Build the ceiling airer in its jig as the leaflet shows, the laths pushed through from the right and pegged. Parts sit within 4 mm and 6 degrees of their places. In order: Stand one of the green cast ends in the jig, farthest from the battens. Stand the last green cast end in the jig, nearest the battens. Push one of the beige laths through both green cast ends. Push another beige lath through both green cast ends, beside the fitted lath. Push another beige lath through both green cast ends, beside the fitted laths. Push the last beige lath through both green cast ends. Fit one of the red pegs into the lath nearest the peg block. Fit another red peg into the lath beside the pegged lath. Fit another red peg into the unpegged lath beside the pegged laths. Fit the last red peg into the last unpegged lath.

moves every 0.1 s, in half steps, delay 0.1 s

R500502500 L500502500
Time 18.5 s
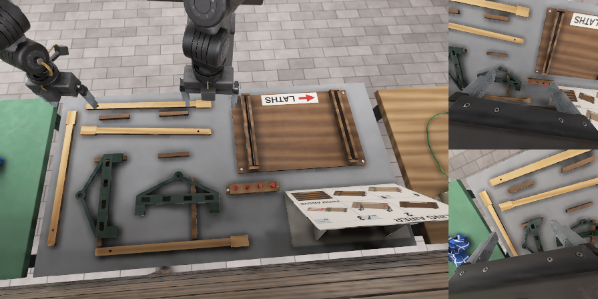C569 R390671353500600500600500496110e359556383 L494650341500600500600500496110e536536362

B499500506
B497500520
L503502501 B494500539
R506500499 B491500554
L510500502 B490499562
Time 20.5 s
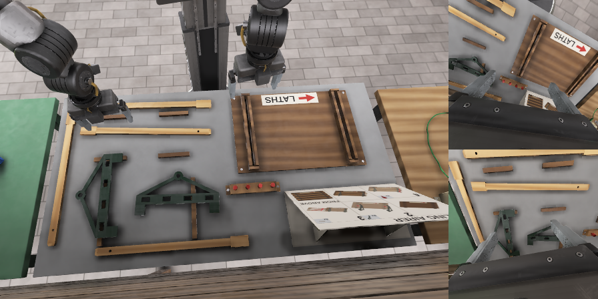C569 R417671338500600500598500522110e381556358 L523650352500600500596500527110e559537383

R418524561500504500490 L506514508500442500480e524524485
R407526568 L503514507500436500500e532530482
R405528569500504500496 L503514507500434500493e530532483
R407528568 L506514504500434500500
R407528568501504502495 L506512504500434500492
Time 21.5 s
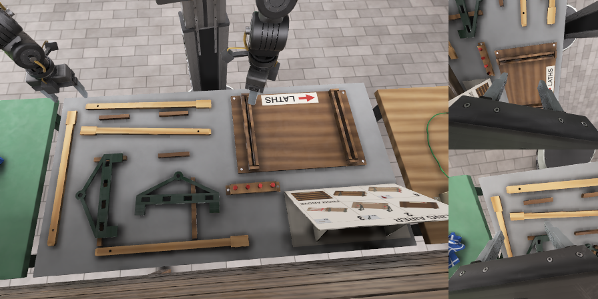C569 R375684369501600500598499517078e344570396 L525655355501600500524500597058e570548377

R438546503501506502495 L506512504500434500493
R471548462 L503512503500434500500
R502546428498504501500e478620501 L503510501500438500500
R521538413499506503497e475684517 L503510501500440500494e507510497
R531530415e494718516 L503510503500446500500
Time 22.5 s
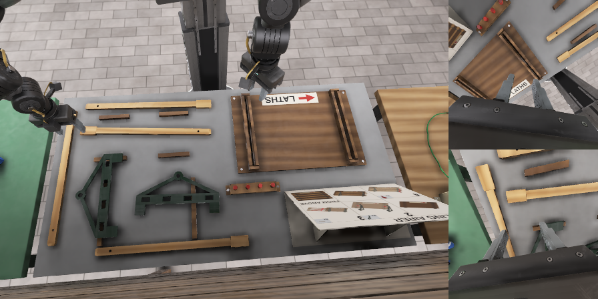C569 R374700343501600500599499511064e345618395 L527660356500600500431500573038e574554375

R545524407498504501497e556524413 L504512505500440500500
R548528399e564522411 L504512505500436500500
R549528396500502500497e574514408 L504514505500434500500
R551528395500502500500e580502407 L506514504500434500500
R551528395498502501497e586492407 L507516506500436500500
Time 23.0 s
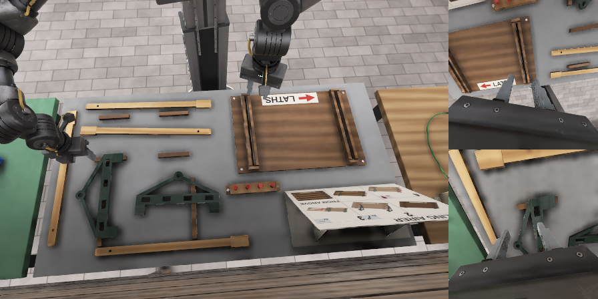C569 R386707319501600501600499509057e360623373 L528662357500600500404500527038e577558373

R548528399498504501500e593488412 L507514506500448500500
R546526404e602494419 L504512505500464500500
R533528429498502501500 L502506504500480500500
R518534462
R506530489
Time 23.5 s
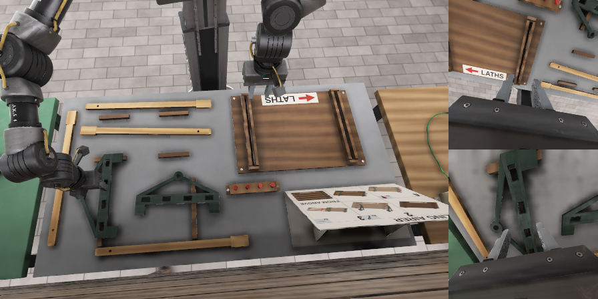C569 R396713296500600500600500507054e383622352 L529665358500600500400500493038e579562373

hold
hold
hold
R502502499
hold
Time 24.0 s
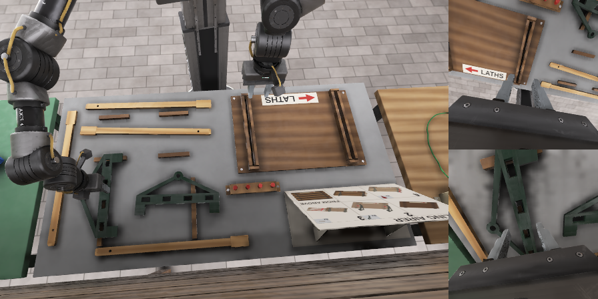C569 R397716296500600500600500507054e387624351 L529665358500600500400500493038e579562373

hold
hold
hold
R501504502 L501504502
hold
hold
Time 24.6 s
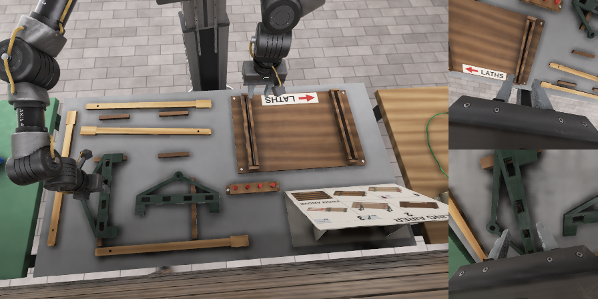C569 R397716296500600500600500507054e387624351 L529665358500600500400500493038e579562373

hold
R501518502
R501536502
R501546502
R500546500
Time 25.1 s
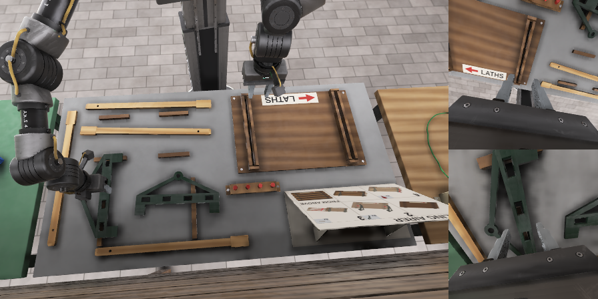C569 R397719296500600500600500507054e389626350 L529665358500600500400500493038e579562372

R501542502
R501534502
R500520500
hold
hold
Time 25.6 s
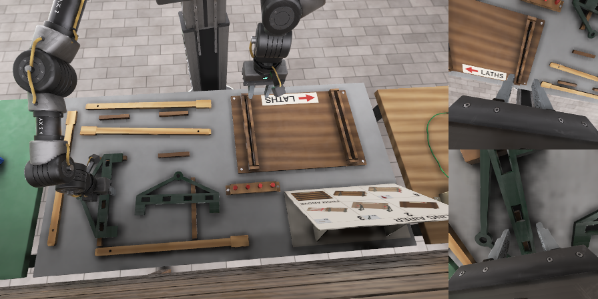C569 R397728296500600500600500507054e395631350 L529665358500600500400500493038e579562372

hold
R500502500500500500460
R500502500500500500460
R502502499500500500460
R502500499500500500460
R500500500
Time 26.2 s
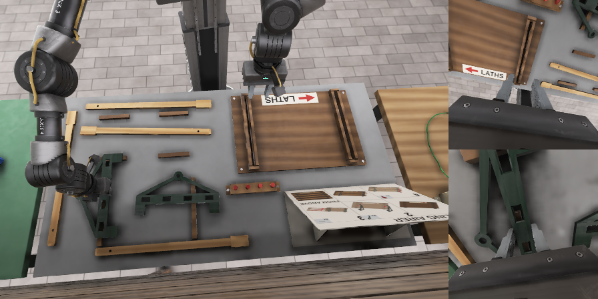C569 R397728296500600500600500507034e395631350 L529665358500600500400500493038e579562372

hold
hold
hold
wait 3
R500478500
R507458501498498501500
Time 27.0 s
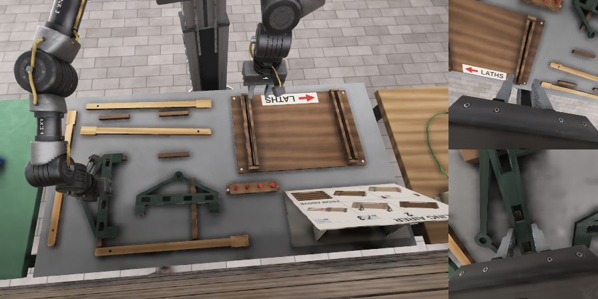C569 R397728296500600500600500507034e395631350 L529665358500600500400500493038e579562372

R530450504498488505500
R559452512498476512500
R583464517497464519500
R592474517494456522500
R590484518492452523500e532496482
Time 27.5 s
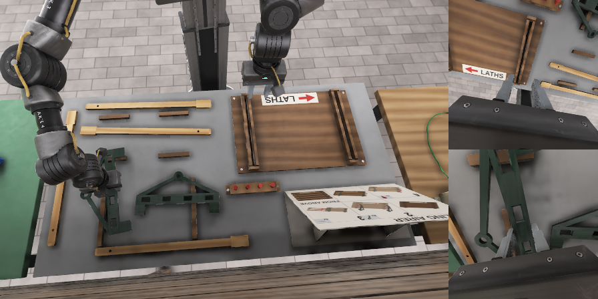C569 R409719298491600497596509525034e390627350 L529665358500600500400500493038e579562372

R579486516492454521500e533494481
R572486517490452522500e533488481
R569486518487454521500e535486481
R570486516486454517500e533484481
R566486517486454517500e535480481
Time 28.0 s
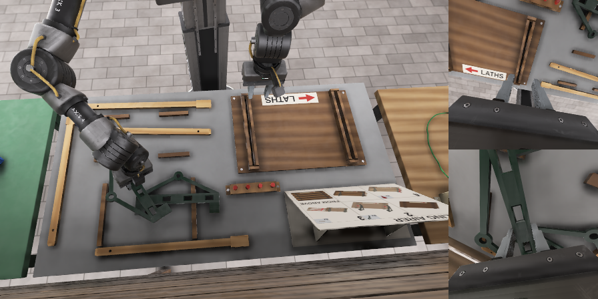C569 R428716302477595481574530560034e398625346 L529665358500600500400500493038e579562373

R563486514483454516500e535488485
R561486515480454515500e530494489
R562488517480454513500e525504493
R560488518479454511500e522504495
R560486518478454509500e516504497
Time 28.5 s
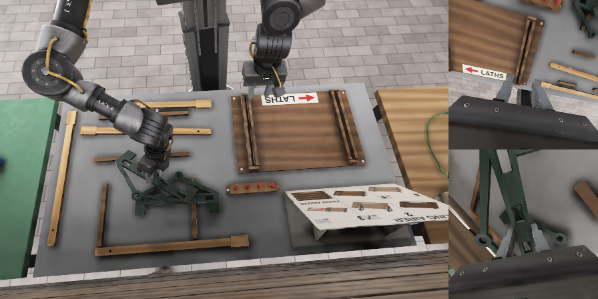C569 R444714306478587457540549578034e405623343 L529665358500600500400500493038e579562372

R560486518477456508500
R563486519476454506500
R561488520476454504500
R559488520475454502500
R558488523476456499500
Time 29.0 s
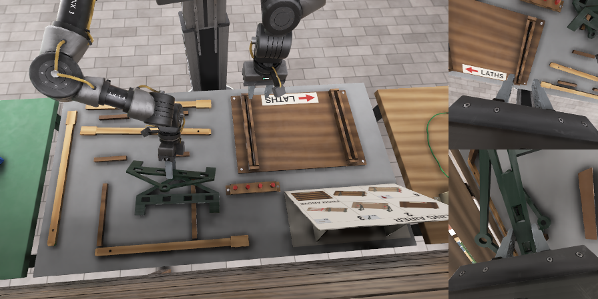C569 R459711310496576435504565575034e407624343 L529665358500600500400500493038e579562372

R551488522480462498500
R540488518483470496500
R537490515486472497500e554452479
R535492515486474497500e515494496
R531492517488476497500e471540514
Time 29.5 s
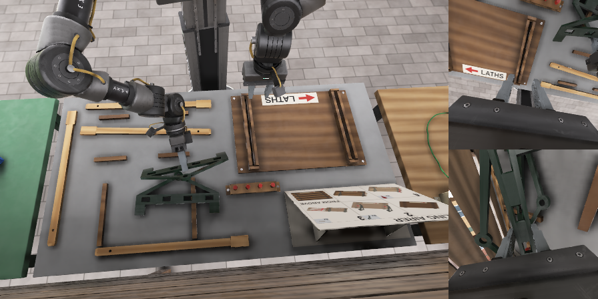C569 R471709314519565426484576563034e415613338 L529665358500600500400500493038e579562372

R524492516487478495500e458562524
R524488511486478493500e476554521
R535488515485474491500e491550519
R551486522482464488500e493550520
R563484530479456487500e487554525
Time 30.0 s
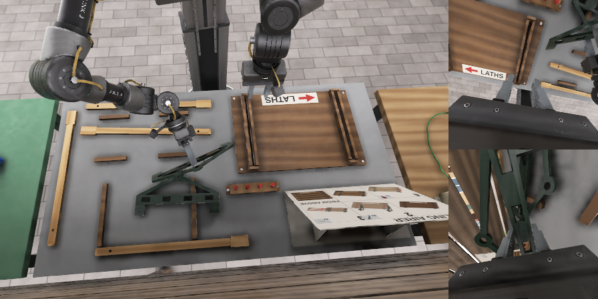C569 R479708319539556427474583550034e409624342 L529665358500600500400500494038e579562372

R563484536478454483500e477552527
R560482539479454481500e473546529
R562482543482454479500e473540529
R564482547484454478500e476536525
R564482549486454478500e483534522
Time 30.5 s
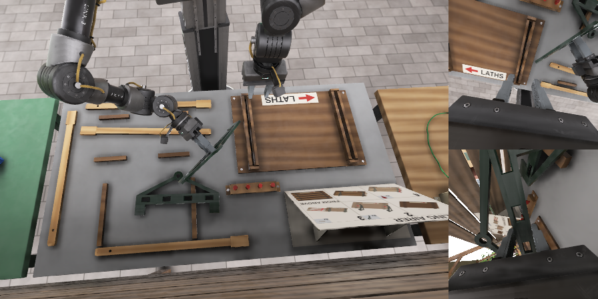C569 R495704328573537442471593523034e404635348 L529665358500600500400500493038e579562372

R569482553488454477500e492534521
R567480556490454476500e499534522
R568480562492452475500e507536521
R570480568493452475500e517538519
R575480574495454474500e529542518
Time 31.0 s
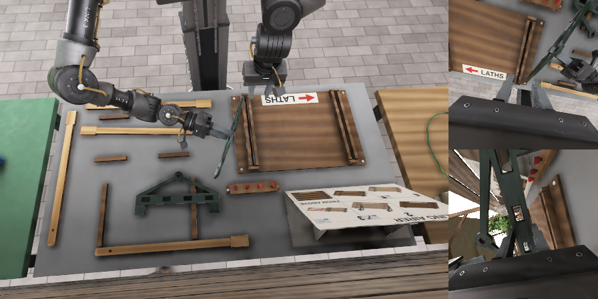C569 R512701342595517475484599504034e403643353 L529665358500600500400500493038e579562372

R578478580498456475500e549540512
R575480572499462478500
R565486550501476487500
R546492526501490493500
R522496510
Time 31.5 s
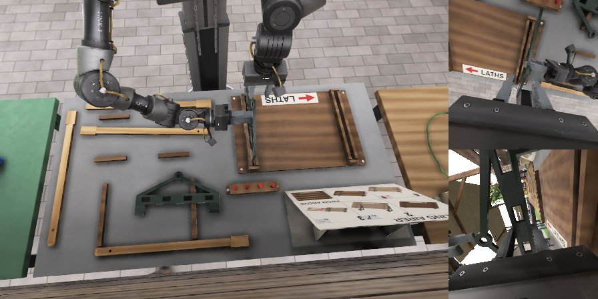C569 R529697358600501505499600500034e414651355 L530665358500600500400500493038e579562373

hold
R498498501
hold
R501496502501498497500
L501518502
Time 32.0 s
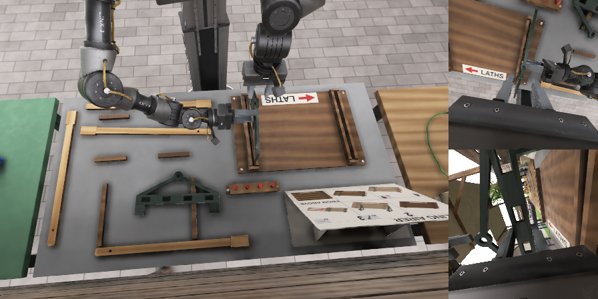C569 R531697358600501506499600500034e416652356 L529665358500600500400500493038e579562373

L501536502
R500498500499500498500 L499552503
L498556501498502501500
L500554500
L501548502
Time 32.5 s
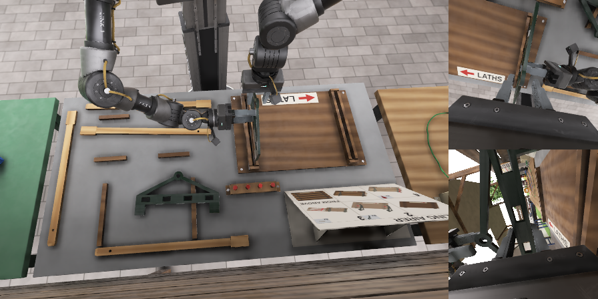C569 R531697358600500507500600500034e417652356 L529675358500600500400500494038e578569370

L501542502
L499534503
L499522503
L499510503
hold
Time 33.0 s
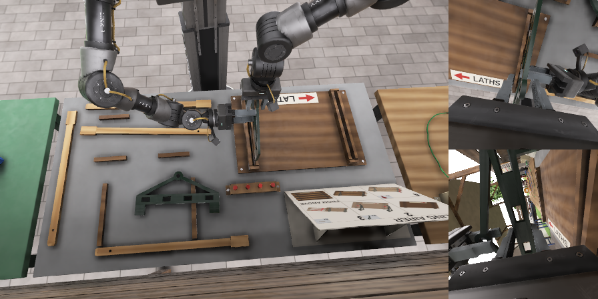C569 R531697358600500507500600500034e417652356 L529683358500600500400500494038e578577368

hold
L500500500500500500462
hold
hold
hold
hold
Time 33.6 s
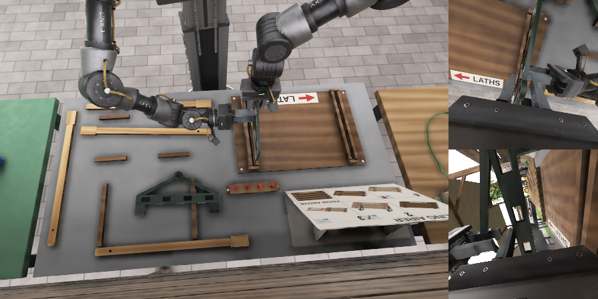C569 R531697358600500507500600500034e417652356 L529683358500600500400500494024e578577368

hold
R501498502499500498500
hold
L497502503501500502500
hold
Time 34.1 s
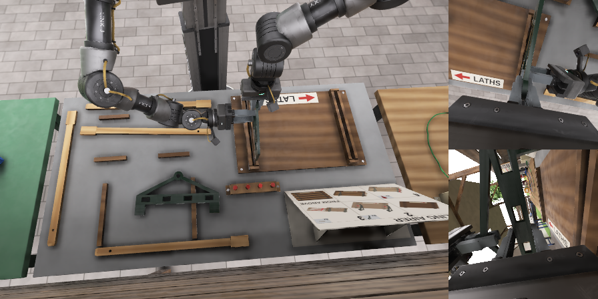C569 R531697358600500506500600500034e417652356 L530683358500600500400500494008e577577368

hold
hold
R503500501499500498520 L498500501
hold
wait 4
R499502503
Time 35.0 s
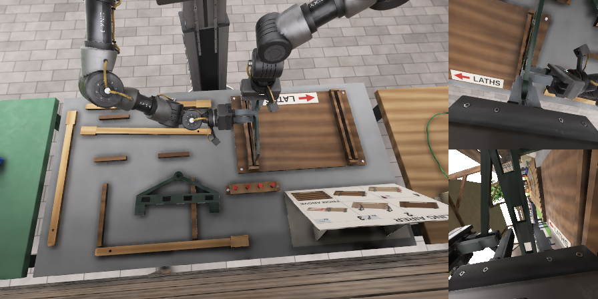C569 R531696358600499506501600500046e417652356 L529684358500600500400500494008e577577368

hold
R487504501
R465504500
R437506486504504505500
R416510457513514514500
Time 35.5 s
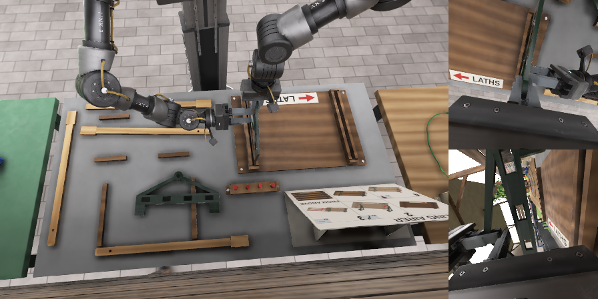C569 R527697358600500506500600500054e415652356 L530684358499600500400499494008e578578368

R412516431524524525500e424454491 L508496503
R418520415534532533500e433442485 L530498504
R427524412538536538500e443438483 L561502506
R436526416540538542500e454438483 L592504506
R442524425540540542500e467438479 L608504508e599508534
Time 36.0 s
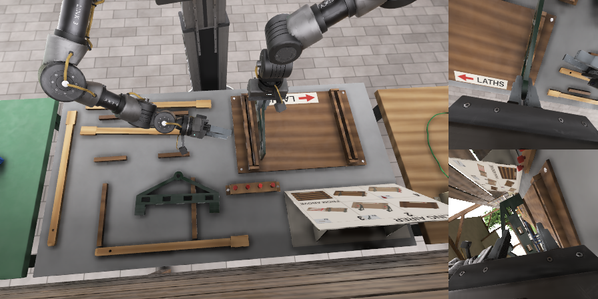C569 R506701339596526485479594528054e397640354 L537685359499600500400499494008e583577369

R444522430539540540500e479436476 L612504508e605514542
R441522434540540542500 L611506511e605520551
R443520438540538542500 L610506507e601520557
R441520438540540542500 L611506509e593516560
R441520438540540542500 L610504507e592516567
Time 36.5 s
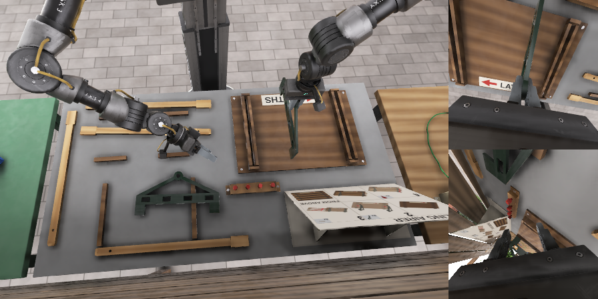C569 R492707322571564472466567566054e393624348 L565687361499600500400499495008e608582381

R441520438540540542500 L611504509e585520570
R439518439541540541500 L612506508e576516572
R435518439541540541500 L611506509e564514568
R429520435541538541500 L608504508e560516570
R427518431540538542500 L608504508
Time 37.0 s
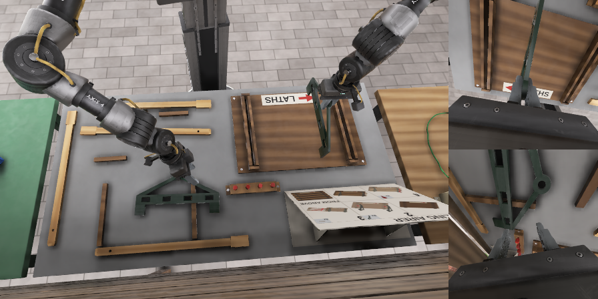C569 R476711306535592481478528593054e404610340 L594689363499600500400499495008e628586398

R426518429538536538500 L610504507
R437520440530530530500 L606506509
R461524460519518518500 L599504508497498499500
R483524481508508509500 L579508506
R493516494 L546516506
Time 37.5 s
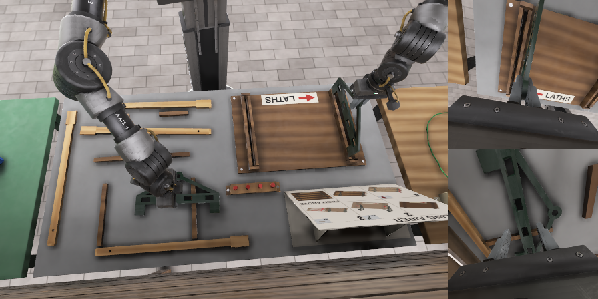C569 R462716291508600500498500600054e427611337 L621692365499600500400499494008e639589412

L517518504
L501510502
hold
hold
hold
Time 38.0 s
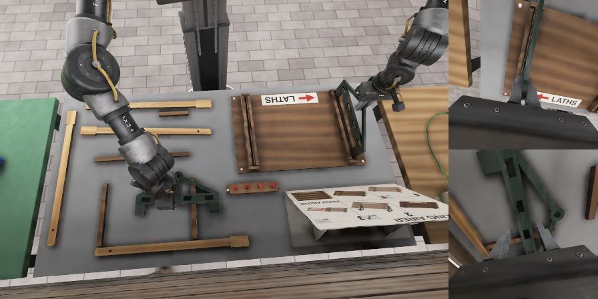C569 R461717291507600500499500600054e431613337 L625695365499600499400499494008e640592414

R499520503501500497500 L496506500
R499538503503500497500 L495516498
R499550503503500497500 L495524498
R502546499 L497524497
R503544501 L497524499500500500500
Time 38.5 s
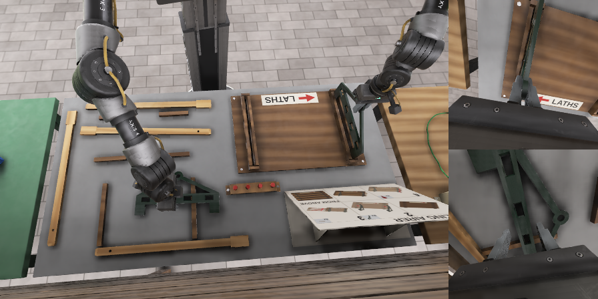C569 R462724291509600502499498600054e434619338 L624699365500600499400500494008e640594413

R503534501 L498522501
R501522502 L498512501
hold
hold
hold
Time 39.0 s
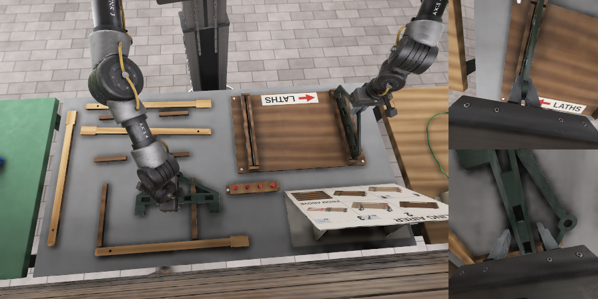C569 R462730291509600502499498600054e439625341 L624703365500600499400500493008e639597412

R500502500500500500460 L498500501501500502528
R500502500500500500460
R500502500500498500460
R500500500500500500460 L501502502500500500500
R500500500500500500466
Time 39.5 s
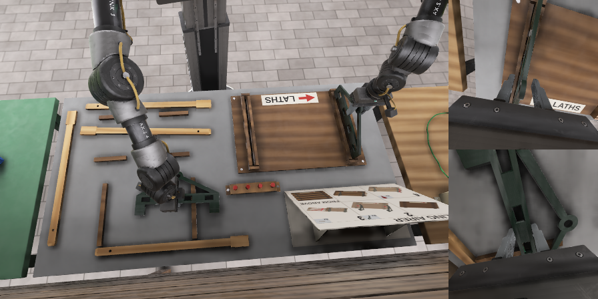C569 R462730291509600502498498600034e439626341 L624703365499600499400499493036e639596412

hold
hold
hold
hold
hold
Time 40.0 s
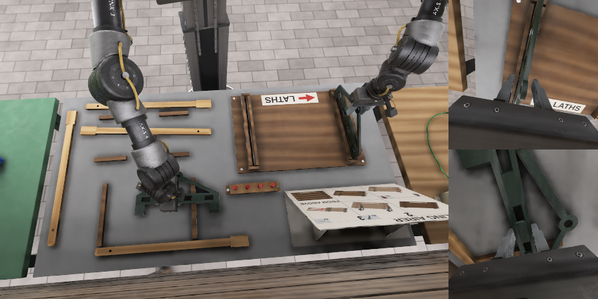C569 R462730291509600502498499600034e439626341 L624703365500600499400499493036e639597412

hold
hold
hold
R499500498
hold
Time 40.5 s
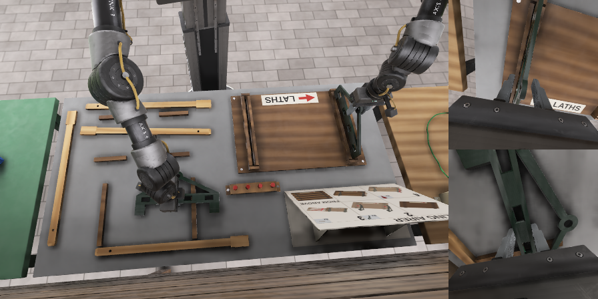C569 R462730291509600502498499600034e439626341 L624703365500600499400499493036e639597412

hold
hold
hold
R500478500 L500478500
R502454504502502499500 L500452500
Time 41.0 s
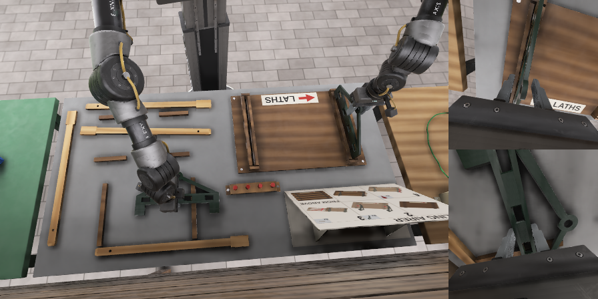C569 R462730291509600502498498600034e439626341 L624703365500600500400500493036e639597412

R514432518508506499500 L500428500
R531426541516514497500 L493420503
R548442562525522498500 L464430502
R557464571533530497500 L430448499
R562482574537532495500 L397466492
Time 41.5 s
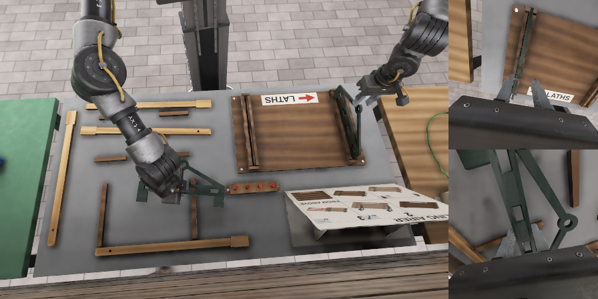C569 R468716300510599513510486598034e434615338 L620685365500600499400500493036e640588415

R557486567538534492500 L375474488e461480439
R554484564538534488500 L363476489
R550480561538534486500 L364472493
R550478561537534484500 L363472496
R551478559536534482500 L365472495e422478420
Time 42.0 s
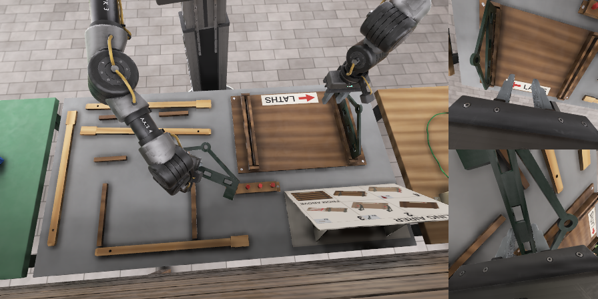C569 R482712315526589538536454582034e440619339 L588678362500600499400500493036e631583401

R550480555535534481500 L367474494
R550478550534534477500 L366472492
R547478549531534476500 L366472492
R545478550529534472500 L366472492e387466435
R547478549529534470500 L369472493502500499500e380454443
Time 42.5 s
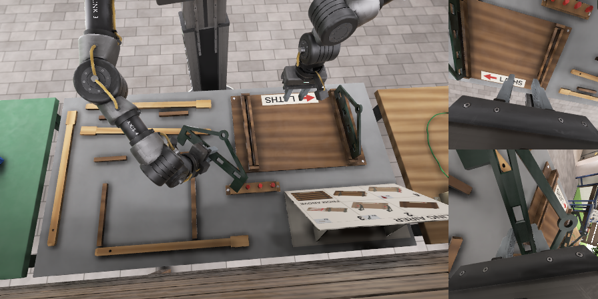C569 R495708328554569548546428552034e430628341 L554671359500600500400500493036e609578382

R546478548526534469500 L378474494e387462455
R548478547525534467500 L403480496
R551480548523534466500 L432486499
R555478548520534465500 L468492501
R556478550519534463500
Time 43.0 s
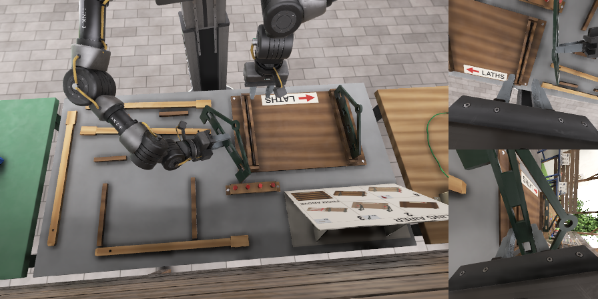C569 R507704340582542540536409521034e412648353 L529665358501600500400501493036e584571371

R558476554517536462500 L503502501
R559476557514536461500
R564474562511534460500
R564474562508530462500
R560480548506522473500
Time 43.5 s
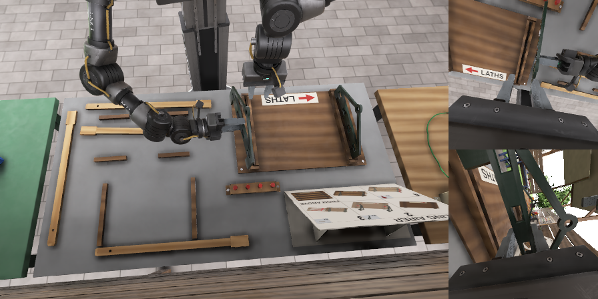C569 R522699353598510515510401502034e406670379 L529665358500600500400500493036e583571371

R549486529503512486500
R530492509501504493500
hold
R500498500
hold
